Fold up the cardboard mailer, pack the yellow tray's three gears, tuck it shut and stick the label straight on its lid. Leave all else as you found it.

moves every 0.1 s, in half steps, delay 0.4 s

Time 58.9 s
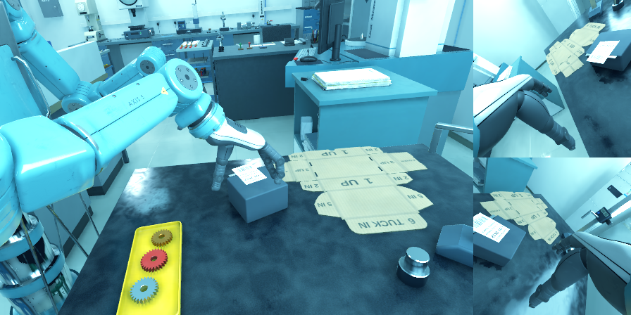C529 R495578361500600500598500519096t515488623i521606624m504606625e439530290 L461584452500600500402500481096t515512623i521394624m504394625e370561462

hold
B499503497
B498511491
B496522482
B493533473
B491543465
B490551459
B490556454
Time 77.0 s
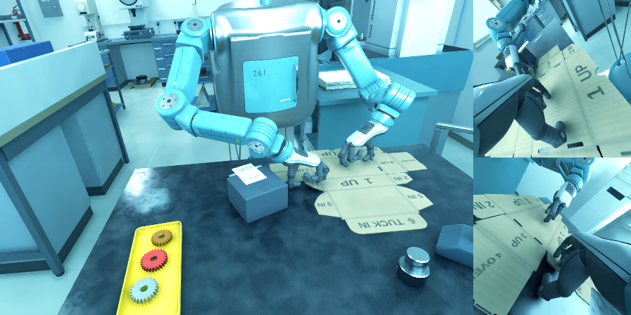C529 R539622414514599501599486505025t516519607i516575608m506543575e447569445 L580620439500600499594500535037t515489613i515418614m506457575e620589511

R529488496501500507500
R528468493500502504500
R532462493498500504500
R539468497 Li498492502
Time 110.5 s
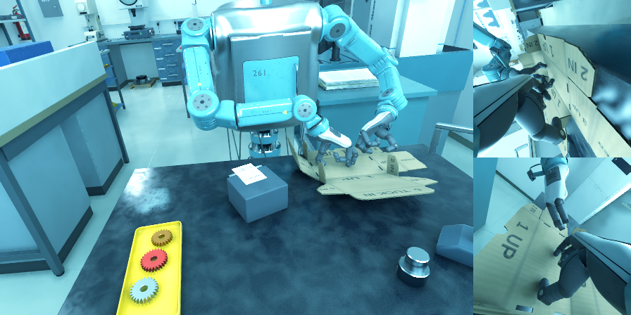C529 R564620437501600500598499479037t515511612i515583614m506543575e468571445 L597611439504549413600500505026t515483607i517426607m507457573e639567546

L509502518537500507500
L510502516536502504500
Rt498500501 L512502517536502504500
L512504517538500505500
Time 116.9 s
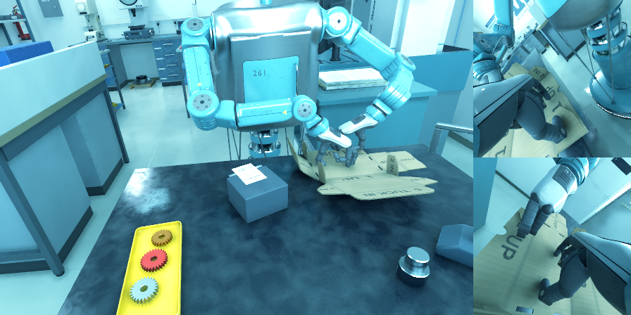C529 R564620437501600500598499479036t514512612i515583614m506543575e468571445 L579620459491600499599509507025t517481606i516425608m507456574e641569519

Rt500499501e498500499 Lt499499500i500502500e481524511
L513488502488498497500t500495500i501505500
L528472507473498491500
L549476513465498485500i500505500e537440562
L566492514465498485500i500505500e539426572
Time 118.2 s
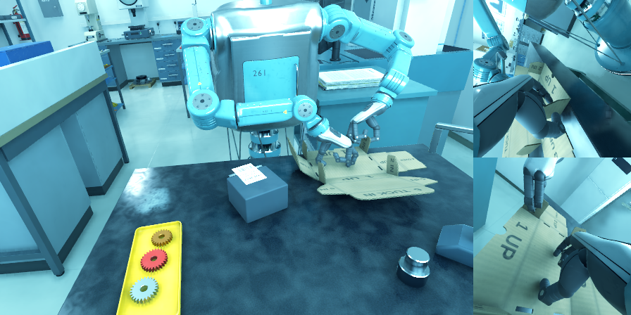C529 R564620437501600500598499479036t514512612i515583614m506543575e468570445 L595616460503589454600500507013t517474607i518437608m507456574e648552541

L502502501481500498500t501496500i501505500
Lt500496500i500505500
L501502498498500499500t500496500i500504500
Lt500496500
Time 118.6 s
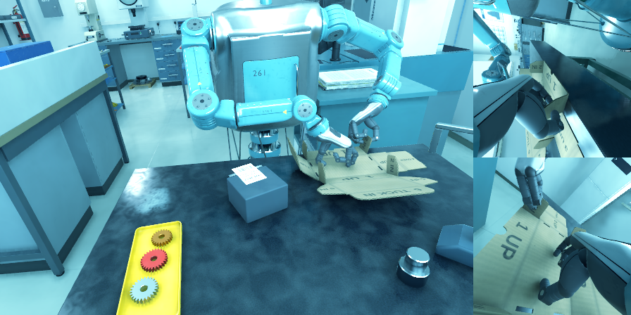C529 R564620437501600500598499479036t514512612i515583614m506543575e468570445 L595615460505573432600500507005t517470607i518442608m507456574e644553552

Lt500496500
L501502498499500502500t500499499i501502499
Lt501494496i502508495m500500498
Lt502489492i503513491m500500497
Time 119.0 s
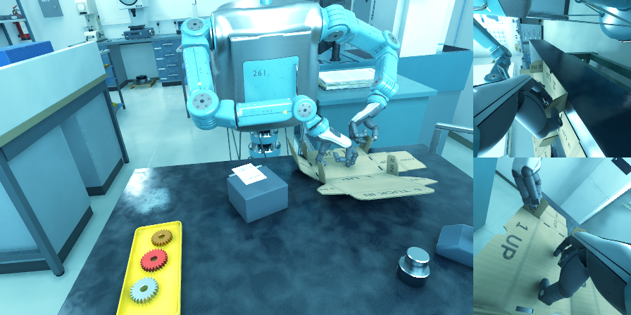C529 R564620437501600500598499479036t514512612i515583614m506543575e468570445 L596615460505569428600499507000t518465607i519448608m507456574e642554555

Ri500498501 Lt501486491i502515489
Rt499498500 Li501516489m500500497
L504502500499500497500m500500497
Lm500500497
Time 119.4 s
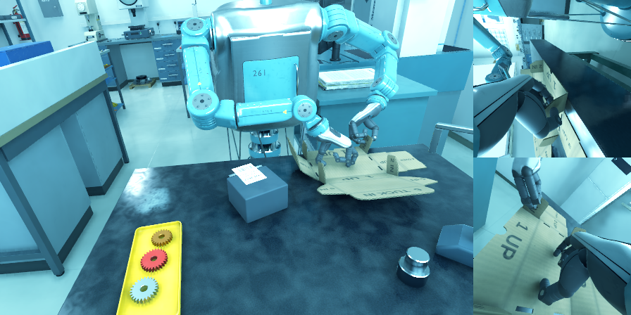C529 R564620437501600500598499479036t514512612i515583614m506543575e468570445 L596615459505568427600500507000t518464607i521447609m507456573e642554556

Lt502486492m500500497
Rt500498501
Lm500500497
Ri500498502
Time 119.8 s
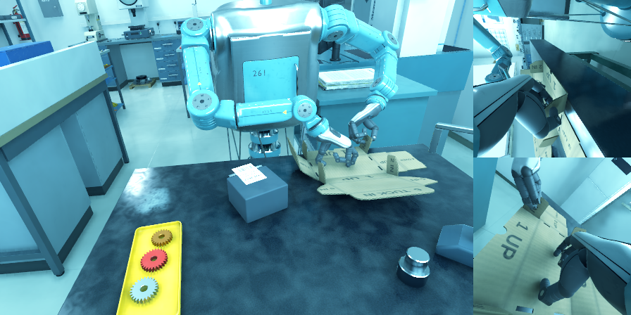C529 R564620437501600500598499479036t514512612i515583614m506543575e468571445 L595615460505568427600500507000t518463606i519448608m507456570e642554556

Rt500499501 L504500497503500499500
L503496493517500502500m500500497
L504492487530500501500
L504490482537500502500
L504490482539500503500
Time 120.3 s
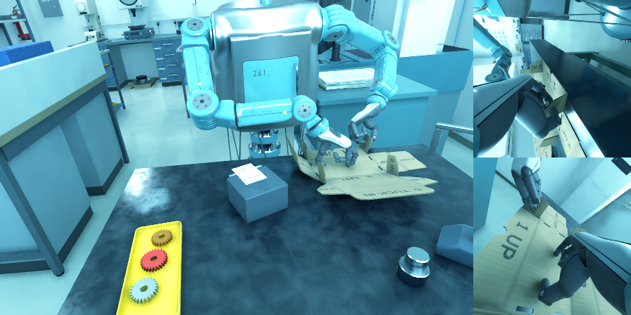C529 R564620437501600500598499479036t514512612i515583614m506543575e468571445 L595615460505568427600500507000t518463606i519448608m507455567e641554556

Ri501497503 L505490480539500501500m500500498
L505490480539500501500
L506492478539500503500
Ri501497502 L506492478539500503500
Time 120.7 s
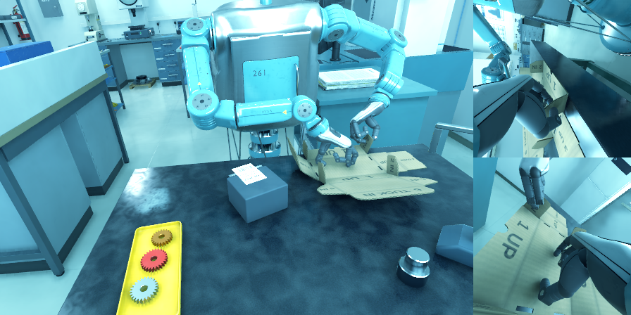C529 R564620437501600500598499479036t514512612i515583614m506543575e468571445 L595614459504580441600501507000t518463606i519449608m507454565e646551547

L506494478539500501500
Rt500498500 L505496476539498501500
L505498476539498501500
L505500476539500501500
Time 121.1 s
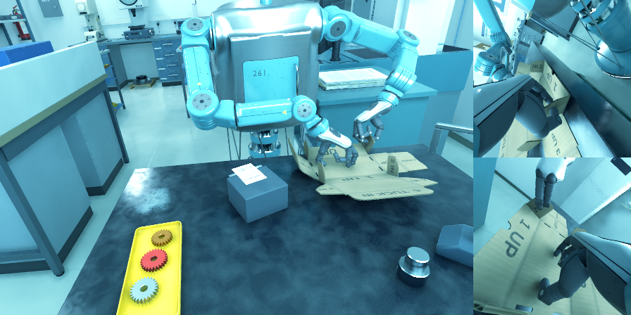C529 R564620437502600499598498479036t515512612i515583615m506543575e468571445 L596614456502594466600501507000t519463606i519449608m507454563e649553534

L505502476539500501500
L507504477538500500500
Ri501496501 L506506478538500500500
L506506478539500501500
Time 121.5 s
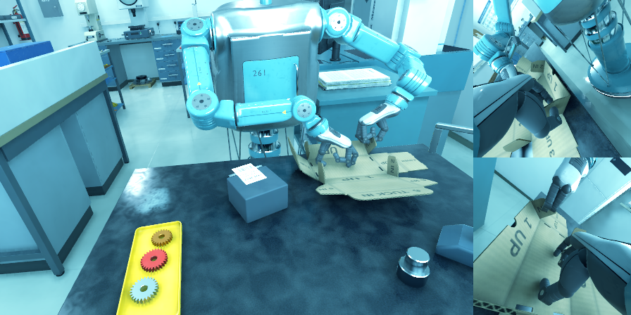C529 R564620437502600499598498479036t514512612i515583615m506543575e468571445 L596613454500600493600501507000t519463606i519449608m507454563e645562521

L506508478539500501500
L506510478539500501500
L505512480539500501500
L504514482539500501500e470490434
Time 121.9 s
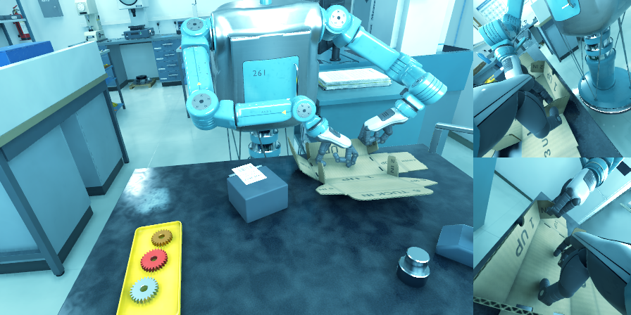C529 R564620437502600499598498479037t514511612i515584615m506543575e467571445 L596613451498598521600501507000t519463606i519449608m507454563e640568507

Rt500499500 L504516482539500501500e474480434
L505518485535500501500e472478438
Ri502495501 L504516487521500499500e478486458
L504514491e488490479
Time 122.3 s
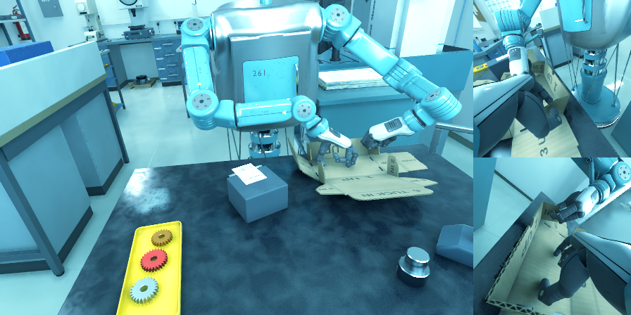C529 R564620437502600499598498479037t514511612i515584614m506543575e468571445 L596614449496588548600501507000t519463606i519449608m507454563e633570493

Rt501500500 L504512495e497496492
hold
hold
Ri501494502 L504506500
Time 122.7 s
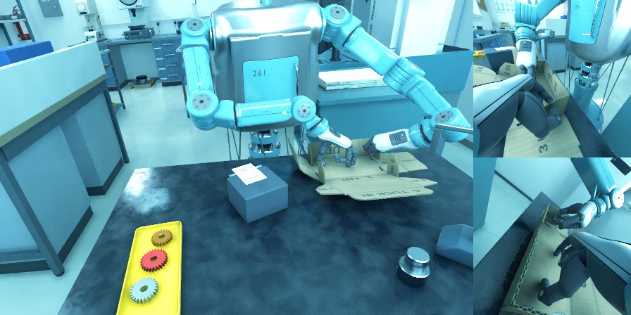C529 R564620437502600499598498479037t515511612i515584614m506543575e468571445 L596615447494575566600501507000t519463606i519449608m507454563e627566481

R490516502t500501500
R490480502
R492442503t500500501
R502418505502504505500t500499502i500499500
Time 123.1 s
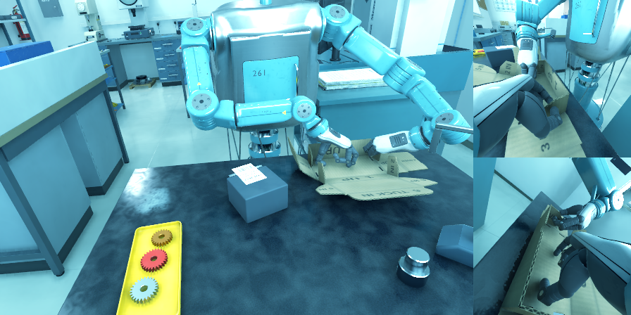C529 R564620437502600499598498479037t515511611i516584614m506543575e468571445 L596616446495574567600500507000t519463606i519449608m507454562e627566480

R504428511504510506500i499503499
R506458512505520507500i499504499
R505482507506530510500
R507496508508532511500
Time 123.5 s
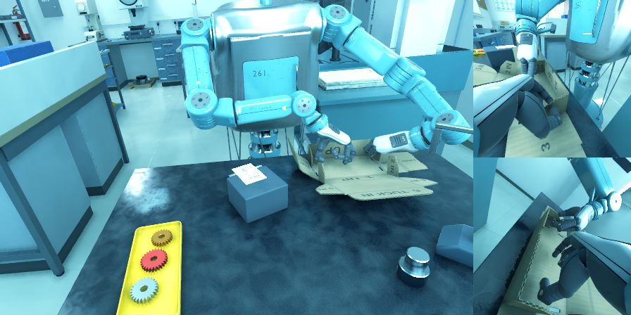C529 R563615437499600500598501479034t515512612i516579616m506543575e467568443 L596616446495574567600500507000t519463606i519449608m507454562e627566480

R507498508507532512500
R506498510509534513500e531494504
R506498512508534511500e532490502
R506500512508532511500e529484501
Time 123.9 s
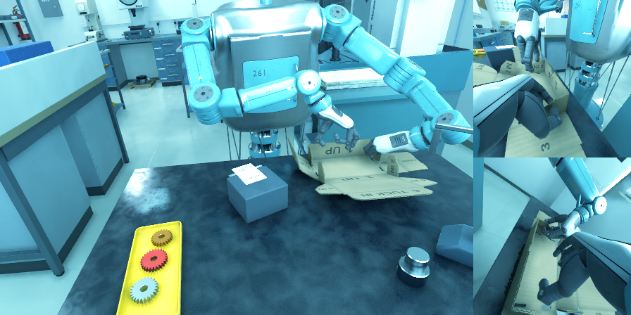C529 R564605439494600504594507465036t515511613i515582615m506543575e472565441 L596616446495575566600500507000t519463606i519449608m507454562e627566480

R506502512508532511500e530478497
R506502510508532511500e531474495 Li503514489m500501500
R506504510508534511500e530472497 Lt499487493
R505504509507534512500e531472500
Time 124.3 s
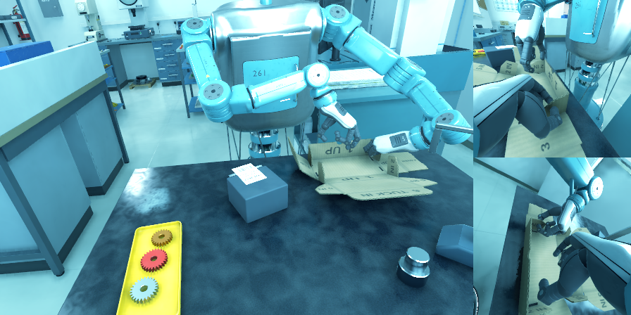C529 R565604442488598513581517444037t515511613i515582615m506543575e478564442 L596616446495575566600500507000t519463606i519449608m507454562e627566480

R505506509508532511500e530476501
R505512509508528511500e526490506
R505522509505522507500
R505536507503512504500
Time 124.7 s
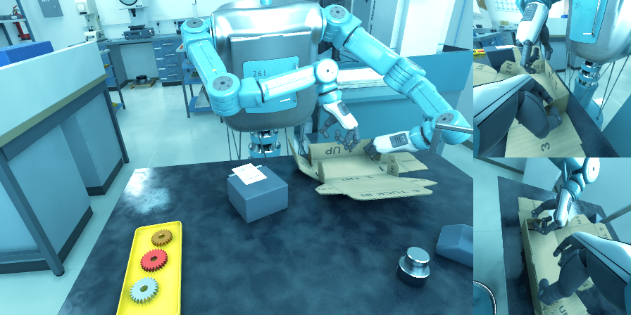C529 R566604444485596522563527428037t515511613i515582615m506543575e485558442 L596616446495575566600500507000t519463606i519449608m507454562e627566480

R501546503
R502544496
R502536492
R502528492
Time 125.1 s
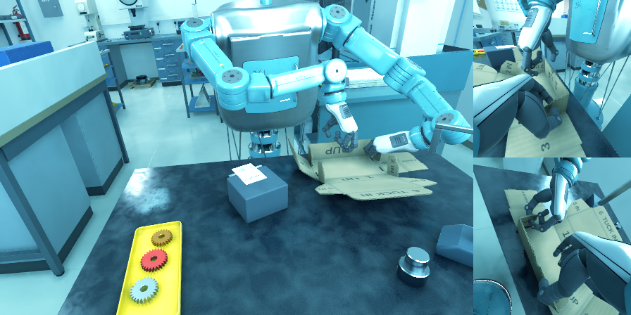C529 R566607447483594531545535418037t515511613i515582615m506543575e490556443 L596616446495575566600500507000t519463606i519449608m507454562e627566480

R501524494
R500522496
R498522499i500502500
R497520501i500504501
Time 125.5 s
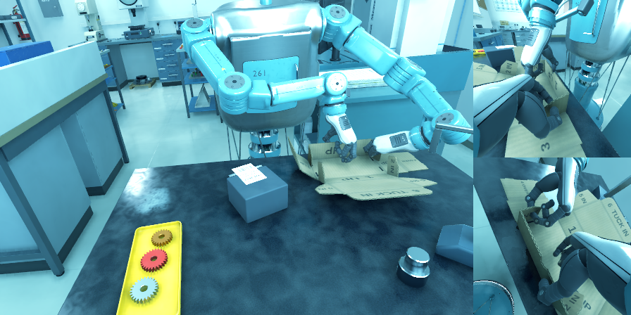C529 R567615446483593532543536417037t515511613i515582615m506543575e491560445 L596616446495575566600500507000t519463606i519449608m507454562e627566480

Ri499506502
R497518501t499503500
Ri500508503
Lt499490495i502511492
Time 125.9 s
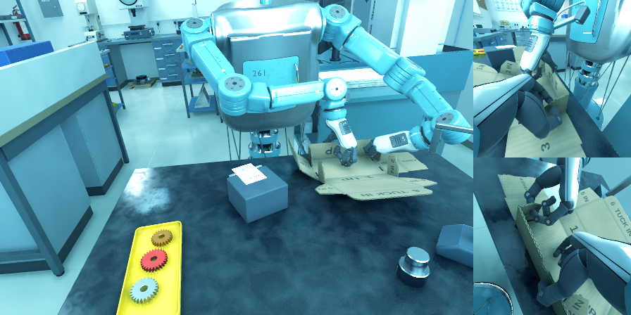C529 R567618445484594531544534417037t516509613i515579613m506543575e490561446 L596616446495575566600500507000t519463606i519450608m507454562e627566480

Rt499504500i500509504 L504504502t500497499i501503498
Ri500510504 L504502502t500501500i500499500
Rt499505499i500511504 Lt500502500
Ri500512504 Lt500502500i499498500
Ri500513504 L502500501t500503500i499497500
Rt499505500i500514504 L502496501t500506499i499491500m500500502
Ri500515504 L503480499t499511501i499486500m500503505
